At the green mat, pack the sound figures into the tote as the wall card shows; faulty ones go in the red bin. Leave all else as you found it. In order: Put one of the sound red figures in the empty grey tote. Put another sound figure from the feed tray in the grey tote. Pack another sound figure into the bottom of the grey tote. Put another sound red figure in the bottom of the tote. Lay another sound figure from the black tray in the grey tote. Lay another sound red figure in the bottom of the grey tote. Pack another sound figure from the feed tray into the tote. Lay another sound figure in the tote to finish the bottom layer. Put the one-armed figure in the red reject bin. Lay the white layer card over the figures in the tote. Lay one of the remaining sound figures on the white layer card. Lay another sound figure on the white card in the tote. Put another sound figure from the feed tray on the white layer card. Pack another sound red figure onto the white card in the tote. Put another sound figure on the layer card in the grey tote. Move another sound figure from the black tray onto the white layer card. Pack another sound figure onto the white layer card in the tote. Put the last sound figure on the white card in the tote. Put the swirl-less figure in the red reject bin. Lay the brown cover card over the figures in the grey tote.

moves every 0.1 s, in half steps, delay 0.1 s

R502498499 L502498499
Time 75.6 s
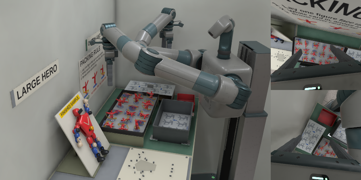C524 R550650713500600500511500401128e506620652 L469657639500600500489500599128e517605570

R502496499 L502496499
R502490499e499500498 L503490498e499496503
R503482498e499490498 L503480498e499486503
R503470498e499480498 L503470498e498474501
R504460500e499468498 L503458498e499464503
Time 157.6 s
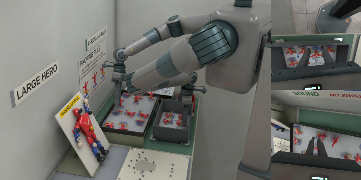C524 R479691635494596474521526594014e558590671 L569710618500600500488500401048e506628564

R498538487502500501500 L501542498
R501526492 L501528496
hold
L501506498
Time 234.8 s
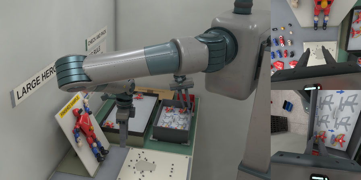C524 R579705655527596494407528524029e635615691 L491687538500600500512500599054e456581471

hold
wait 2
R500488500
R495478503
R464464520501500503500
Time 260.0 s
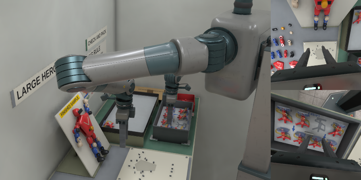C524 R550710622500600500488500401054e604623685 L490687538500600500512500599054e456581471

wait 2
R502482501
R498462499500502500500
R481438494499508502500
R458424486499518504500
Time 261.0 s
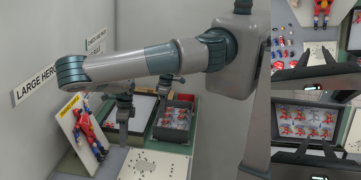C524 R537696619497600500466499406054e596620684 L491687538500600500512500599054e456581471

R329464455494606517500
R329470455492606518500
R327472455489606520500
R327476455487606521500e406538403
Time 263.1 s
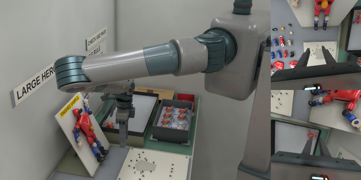C524 R468688601476597504404476513029e555630646 L490687538500600500512500599054e456581471

R487552487
R488554492
R492546497
R496536501
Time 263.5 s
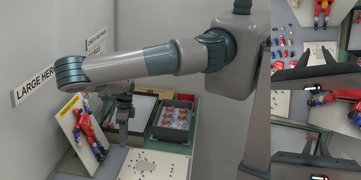C524 R466696599476597504404476513029e554632642 L490687538500600500512500599054e456581471

R497520501
hold
hold
hold
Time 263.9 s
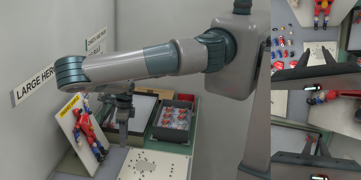C524 R465700599476597504404476513029e554634640 L490687538500600500512500599054e455581471

R502498501500500500485
hold
hold
hold
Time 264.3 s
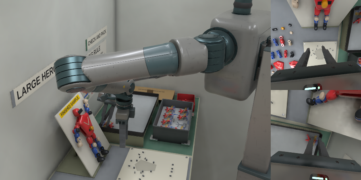C524 R465700599476597504404476513019e554634640 L490687538500600500512500599054e456581471

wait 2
R504482501
R510464501498504499500
R532442506494518498500e509498518
R559430512489538494500
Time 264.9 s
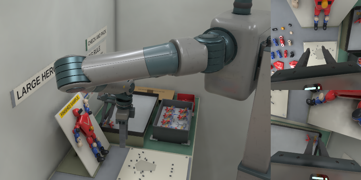C524 R465697599476597504404476514019e554633641 L490687538500600500512500599054e456581471

R585436518484564492500
R602450522480586489500e546524532
R613466523479600487500e545510547
R616478524480608485500e544496557
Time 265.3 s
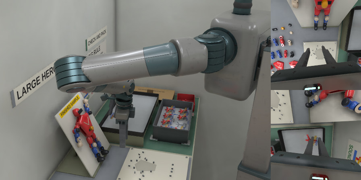C524 R477688602481598502413482546019e559635646 L490687538500600500512500599054e455581471

R618486525482610485500e545486566
R621492524482612484500e548484565
R621496524485612482500e550482565
R621498524487612483500e550480563
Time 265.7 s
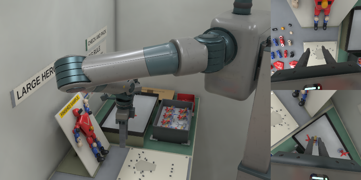C524 R494686605489599501451493587019e567635655 L490687538500600500512500599054e456581471

R621500524489612482500e550476565
R623502524491612482500e552472566
R623504524494612481500e552470564
R623506524496612480500e554472558
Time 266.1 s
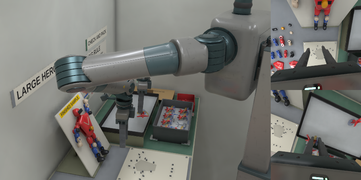C524 R512686609497600499507501600019e575632665 L490687538500600500512500599054e456581471

R621508524500612481500e559480551
R621510524503612480500e562486546
R621510524504612480500e566490541
R619510523505612479500e566488541
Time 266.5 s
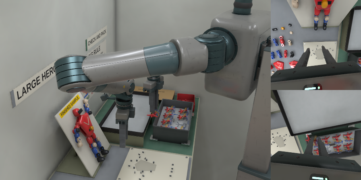C524 R529688613506600498561498579019e584629673 L490687538500600500512500599054e456581471

R619510523509612480500e573498533
R619512523511610479500e571494532
R617512522513610479500e574494531
R617512522516604478500e577496528
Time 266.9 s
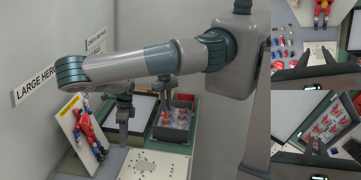C524 R547689616514599496594488532019e595628679 L490687538500600500512500599054e456581471

R613512521515590482500e583502524
R607512521512572483500
R587510517508548488500
R564508511504528493500
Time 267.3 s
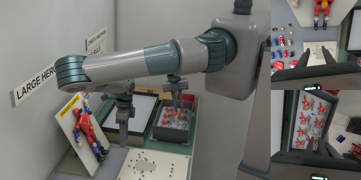C524 R564691619522597494596478485019e607628683 L491687538500600500512500599054e456581471

R538504506
hold
hold
hold
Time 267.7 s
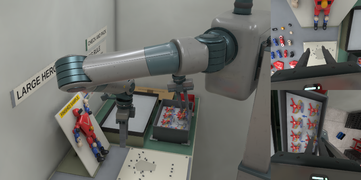C524 R570692621523597494594476477019e614628684 L491687538500600500512500599054e456581471

hold
R503512499
R503526499
R503544499
R503554499502500501500
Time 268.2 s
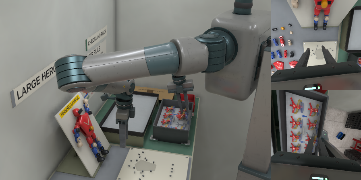C524 R570694621523597494594476477019e615628684 L491687538500600500512500599054e456581471

R503556499
R502550501
R502538501
R500526500
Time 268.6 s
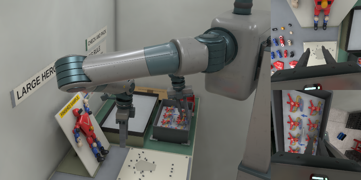C524 R570703621523597495594476477019e616632682 L490687538500600500512500599054e456581471

hold
R503506499500500500510
R503502499500500500506
hold
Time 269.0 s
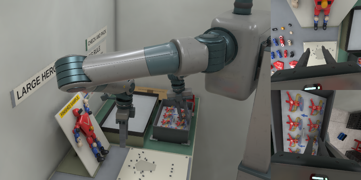C524 R570705621523597495594476477028e617633681 L490687538500600500512500599054e456581471

hold
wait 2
R501490498
R496478501
R468466513497494501500
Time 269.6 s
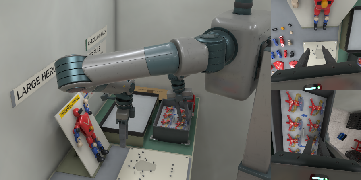C524 R570705621523597495594476477025e617633681 L490687538500600500512500599054e456581471

R436458527496484505500e455468514
R399456542495466509500e434458516
R373456552492450512500e419450515
R356458557491438514500
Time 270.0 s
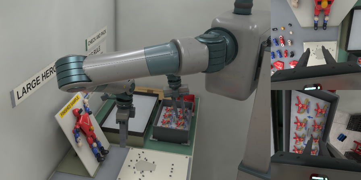C524 R563700624522597495596478483025e612629683 L491687538500600500512500599054e456581471

R349460561490432516503
R346462562492430518500
R346464562492430518500
R345466564494430517500
